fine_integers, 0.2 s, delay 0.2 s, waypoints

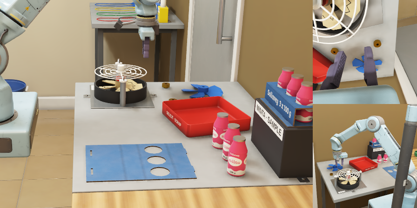R 533 314 140, 0 0 -100, 2 100 0, 35. Base. Camera 319 -1387 572, 14 93 -34, 99 -14 4
53344,31402,13968,352,31394,-8,3528,0,0,0

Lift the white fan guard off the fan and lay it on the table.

45702,27299,14072,454,31454,-54,3528,-1,-36,0
